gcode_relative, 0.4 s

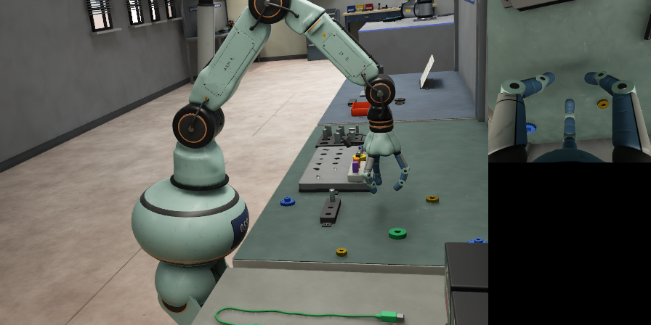R 458 17 62, -1 1 -100, 64 77 0, 54, tips 0 -35 147, 30 18 147, -30 18 146. Base. Camera 515 -1375 572, -28 92 -29, 96 26 -11

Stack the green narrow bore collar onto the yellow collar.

G91 G1 X21.6 Y-88.9 Z-16.9
